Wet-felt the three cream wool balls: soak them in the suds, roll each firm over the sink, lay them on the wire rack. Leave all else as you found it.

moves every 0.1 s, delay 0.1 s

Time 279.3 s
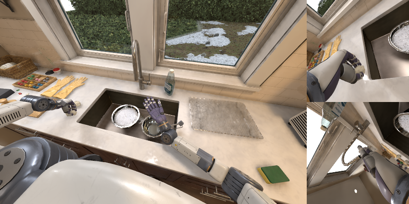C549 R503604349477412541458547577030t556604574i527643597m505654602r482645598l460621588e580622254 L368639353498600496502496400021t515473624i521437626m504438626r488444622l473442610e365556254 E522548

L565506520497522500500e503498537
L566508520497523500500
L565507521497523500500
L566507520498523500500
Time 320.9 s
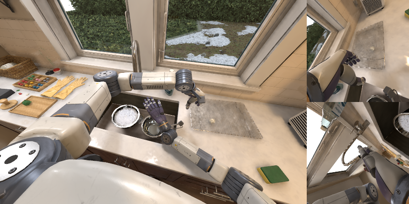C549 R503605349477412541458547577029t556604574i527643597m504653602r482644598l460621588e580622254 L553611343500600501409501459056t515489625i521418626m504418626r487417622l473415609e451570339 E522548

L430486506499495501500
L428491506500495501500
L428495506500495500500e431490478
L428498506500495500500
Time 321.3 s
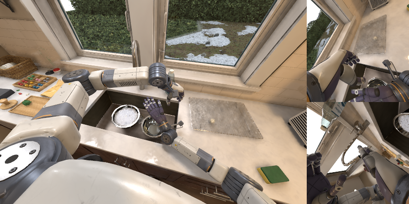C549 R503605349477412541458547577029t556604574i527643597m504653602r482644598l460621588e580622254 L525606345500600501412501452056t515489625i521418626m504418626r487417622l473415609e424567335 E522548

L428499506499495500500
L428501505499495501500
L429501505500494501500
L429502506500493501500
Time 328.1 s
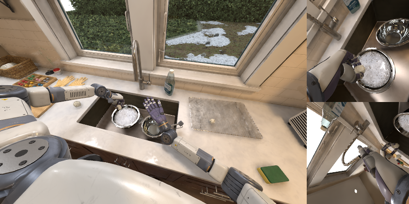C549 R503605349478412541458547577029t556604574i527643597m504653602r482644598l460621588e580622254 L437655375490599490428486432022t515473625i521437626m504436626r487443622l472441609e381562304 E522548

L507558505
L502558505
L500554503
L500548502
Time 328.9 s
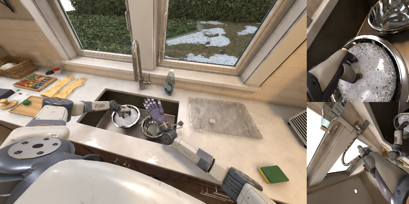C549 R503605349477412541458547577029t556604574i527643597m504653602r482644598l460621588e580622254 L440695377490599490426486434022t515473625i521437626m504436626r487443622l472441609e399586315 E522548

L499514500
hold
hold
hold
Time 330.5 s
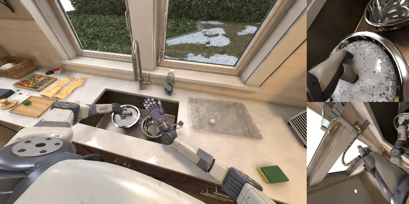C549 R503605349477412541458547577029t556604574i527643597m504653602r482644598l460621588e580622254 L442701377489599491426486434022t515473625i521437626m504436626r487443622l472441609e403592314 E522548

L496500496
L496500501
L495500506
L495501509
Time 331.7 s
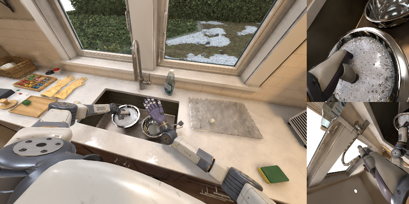C549 R503605349477412541458547577029t556604574i527643597m504653602r482644598l460621588e580622254 L438700376489599491426486434022t515473625i521437626m504436626r487443622l472441609e402592313 E522548

hold
L503500502
hold
hold
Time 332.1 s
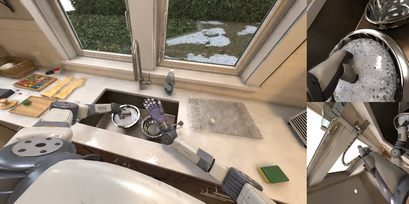C549 R503605349477412541458547577029t556604574i527643597m504653602r482644598l460621588e580622254 L440700377489599491426486434022t515473625i521437626m504436626r487443622l472441609e403592314 E522548

hold
hold
hold
L500501499
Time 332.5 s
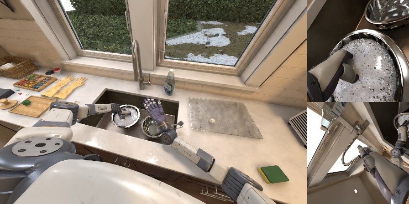C549 R503605349477412541458547577029t556604574i527643597m504653602r482644598l460621588e580622254 L440700377489599491426486434022t515473625i521437626m504436626r487443622l472441609e403592314 E522548

hold
hold
hold
L499492500
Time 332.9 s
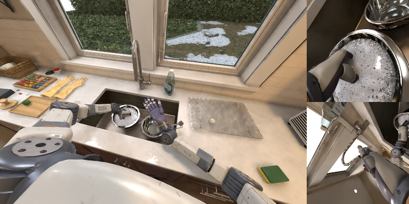C549 R503605349477412541458547577029t556604574i527643597m504653602r482644598l460621588e580622254 L440700377489599491426486434022t515473625i521437626m504436626r487443622l472441609e403592314 E522548

L499481500
L500466501
L500454500e480462503
L500448500e478459499
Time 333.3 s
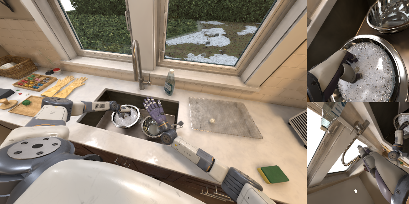C549 R503605349477412541458547577029t556604574i527643597m504653602r482644598l460621588e580622254 L440691377489599491426486434022t515473625i521437626m504436626r487443622l472441609e399586314 E522548

L500446499e478462495
L503446497500501500500e479467491
L506445495500501499500
L510443490500502498500
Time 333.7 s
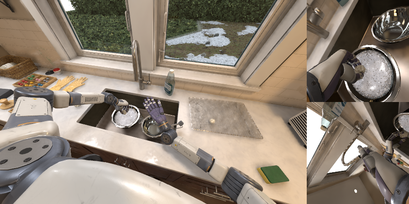C549 R503605349477412541458547577029t556604574i527643597m504653602r482644598l460621588e580622254 L440670376489599492426486435022t515473625i521437626m504436626r487443622l472441609e390571313 E522548

L515440486500503498500
L519438482501504498500
L522438479501505498500
L523439478501505498500
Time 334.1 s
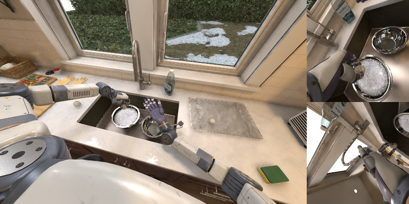C549 R503605349477412541458547577029t556604574i527643597m504653602r482644598l460621588e580622254 L447646370491599493423489438022t515473625i521437626m504436626r487443622l472441609e382561306 E522548

L524439478501505497500
L524440478501505497500
L526441478501505497500
L533448478501505497500
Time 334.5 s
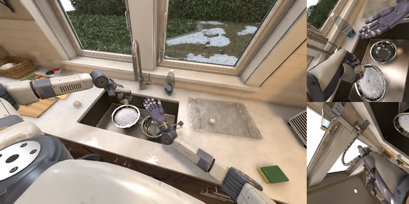C549 R503605349477412541458547577029t556604574i527643597m504653602r482644598l460621588e580622254 L456621361495600496418493443022t515473625i521437626m504436626r487443622l472441609e377556299 E522548

L541456478501505497500
L550471479501505498500e514497523
L555484482501504498500e521498531
L559496484501504498500e529500537
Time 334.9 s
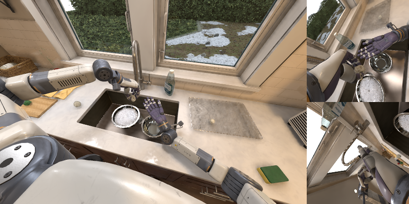C549 R503606349477412541458547577029t556604574i527643597m504653602r482644598l460621588e580623254 L473606353498600499414497448022t515473625i521437626m504436626r487443622l472441609e379555303 E522548

L558503486
L550508488501502499500
L540513490501502499500
L524519494
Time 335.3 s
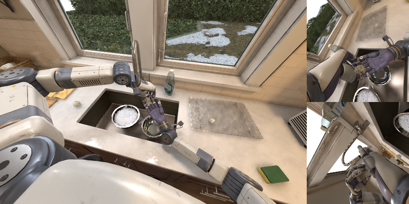C549 R503605349478412541458547577029t556604574i527643597m504653602r482644598l460621588e580622254 L495607348499600500413499451022t515473625i521437626m504436626r487443622l472441609e391555317 E522548

L511523497500501499500
L502523500
L499520500
L499512500t500501500i500498500m500497500r500494500l500495501
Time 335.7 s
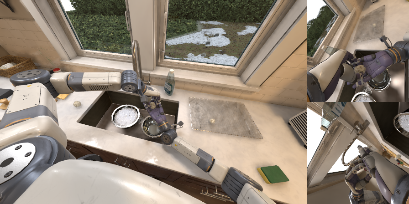C549 R503605349477412541458547577029t556604574i527643597m504653602r482644598l460621588e580622254 L500615347500600500412500453022t515473625i521437626m504436626r487443622l472441609e397559321 E522548

Lt500507500i500490500m500490500r500485500l499487501
Lt500511500i500486500m500487500r500481500l499481500
Lt500510499i500488499m500489499l501484499
L500500500r500491500l501490499
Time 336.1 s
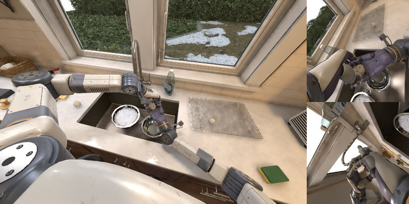C549 R503605349477412541458547577029t556604574i527643597m504653602r482644598l460621588e580622254 L499618347500600500412500453041t515481625i521425626m504425626r487427622l471426610e397560321 E522548

Lt500502500m500498500
hold
L500499500
L500495500
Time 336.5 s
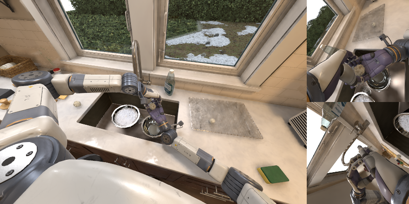C549 R503605349477412541458547577029t556604574i527643597m504653602r482644598l460621588e580622254 L499618347500600500412500453049t514485625i521421625m504421625r487421622l472419609e397560321 E522548

L501488500
L501480501
L501474501
L501476501
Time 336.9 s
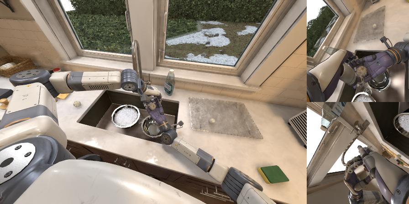C549 R503605349477412541458547577029t556604574i527643597m504653602r482644598l460621588e580622254 L500612347500600500412500453049t514485625i521421625m504421625r487421622l472419609e397559321 E522548

L501482500e500490501
L501491500
hold
hold
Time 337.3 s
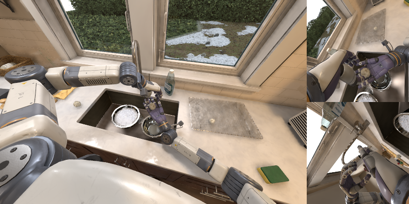C549 R503605349477412541458547577029t556604574i527643597m504653602r482644598l460621588e580622254 L500606347500600500412500453049t514485625i521421625m504421625r487421622l472419609e397555322 E522548

hold
hold
hold
Lt504499500i500497500
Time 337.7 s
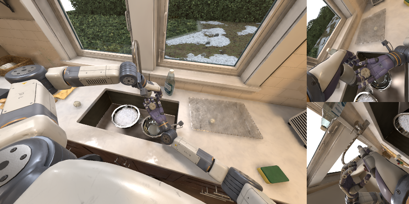C549 R503605349477412541458547577029t556604574i527643597m504653602r482644598l460621588e580622254 L500606347500600500412500453049t514485625i521421625m504421625r487421622l472419609e397555322 E522548

Lt528484499i500486500m500490502r500496500l500499500
Lt549462487i503458490m500467501r499484501l498492498
Lt549442470i504448479m500445491r498464496l494482495
Lt521434456i504459477m500447482r496447482l490467483
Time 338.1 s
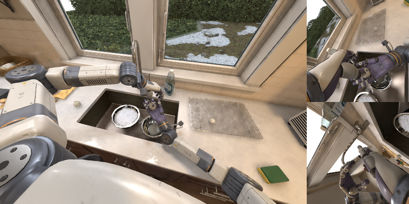C549 R503605349477412541458547577029t556604574i527643597m504653602r482644598l460621588e580622254 L500606347500600500412500453051t555461619i523391621m504398628r487410623l471414608e397555322 E522548

Lt493446461i502480486m500467482r496453475l491470480
Lt483468477i501491491m500486489l495481485
Lt488487490i501494494m500490491l498492493
Lt493496499i501497496l499496495
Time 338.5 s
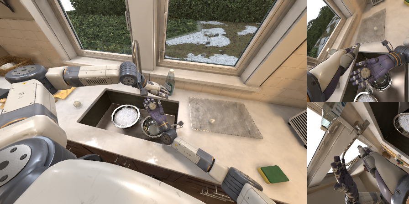C549 R503605349477412541458547577029t556604574i527643597m504653602r482644598l460621588e580622254 L500606347500600500412500453026t560398575i526360601m504354609r483356599l461380589e397555322 E522548

L499503499501500498500m501495495
L497509496503500493500l500500499
L494517493506500488500l500501501
L492525489509500483500t501500500m500499499l499498497
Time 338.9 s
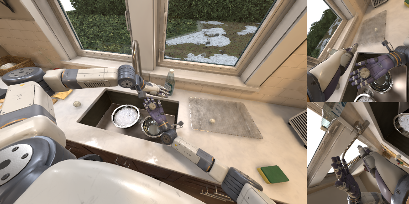C549 R503605349477412541458547577029t556604574i527643597m504653602r482644598l460621588e580622254 L500608346506600503412506453028t556396575i527359601m505347603r482355598l461380589e395556320 E522548

L491529486511499480500l499497496
L492527486510500481500t499500500
L494521489508500485500
L496517493507500489500
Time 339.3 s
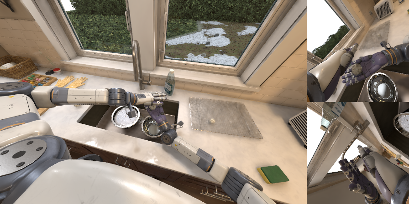C549 R503605349477412541458547577029t556604574i527643597m504653602r482644598l460621588e580622254 L498618342530594516418534455028t555396575i527359601m505346602r482355598l460380589e385562309 E522548

L497515494506500490500t501500500
L497515494505500490500
L496515494505500490500
L496518493505500491500
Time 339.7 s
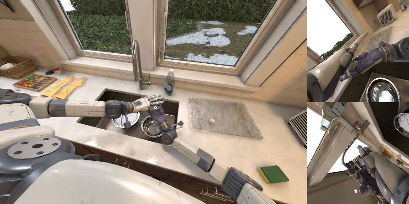C549 R503605349477412541458547577029t556604574i527643597m504653602r482644598l460621588e580622254 L497624339543587523424549458028t556396575i527359601m505346602r482355598l460380588e381568302 E522548

L497523494505501492500
L497526495504500494500
L498524498e501523487
L502518502
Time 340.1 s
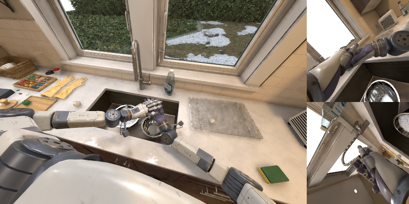C549 R503605349477412541458547577029t556604574i527643597m504653602r482644598l460621588e580622254 L496632337552581528429559461028t556396575i527359601m505346602r482355598l460380588e379578295 E522548

L510509509
L509504517
L492501525
L476501520
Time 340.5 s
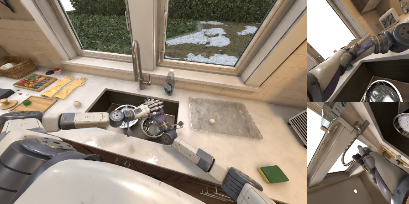C549 R503606349477412541458547577029t556604574i527643597m504653602r482644598l460621588e580622254 L498636342552581528429559462028t556396575i527359601m505346602r482355597l460380588e382584296 E522548

L471501501
L480501480
L501501466i500497496m499501502
Rl500502497 L519501466m499502502
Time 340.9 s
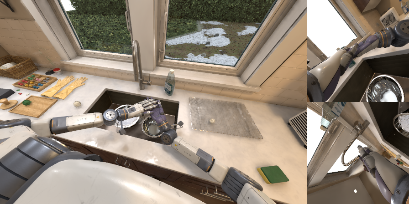C549 R503605349477412541458547577029t556604574i527643597m504653602r482645597l460621588e581622254 L490636341552581528429559461029t556396575i527359601m505345600r482355597l460379588e378584287 E522548

Rl500502497 L529501484l500497496
L525501506l500498497
L510501527m500499499l501501500
L491501534r500502502l501500500
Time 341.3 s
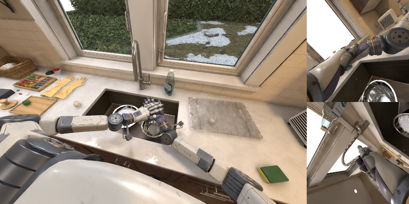C549 R503606349477412541458547577029t556604574i527643597m504653602r482645598l461621588e580622254 L499636337552581529429559461028t556396575i526359600m504348603r482354596l460379588e380585293 E522548

L475500526l499497495
L471501506r500502502l499496495
L479501482m500501501r500500499
L497501467r500499499
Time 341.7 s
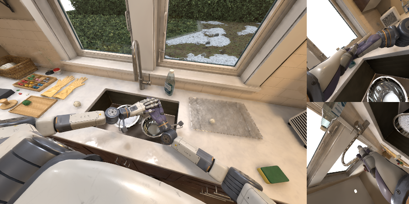C549 R503606349477412541458547577029t556604574i527643597m504653602r482645597l461621588e580622254 L491636345552581528429559461029t556396575i527359600m504346601r482356598l461379588e379585289 E522548

L517501466
L528501480l499497496
L526501504
Rr501500500 L513501525r500502503
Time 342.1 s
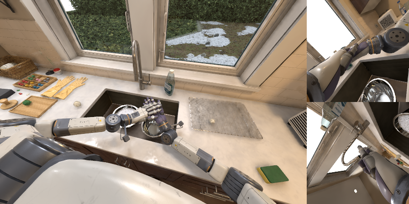C549 R503606349477412541458547577029t556604574i527643597m504653602r482645597l461621588e580622254 L497636335552581529429559461028t556396575i526359600m504347602r482354595l460379588e379585289 E522548

L492501534r500502503l501500500
L476501528
L469501508r501502503l500501500
Rr499500500 L477501485r500501501l499497496
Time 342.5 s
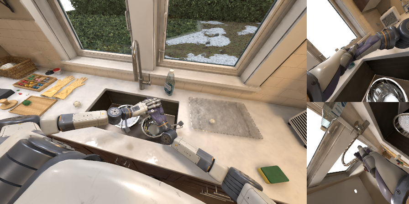C549 R503606349477412541458547577029t556604574i527643597m504654602r483645597l461621588e580622254 L493636346552581528429559461029t556396575i527359600m504346601r482355598l461380589e381586292 E522548

L495501467i500497496r500499499
L514501465i500497495r500498497
L528501479i500497496
L528501500i500498497r501499498
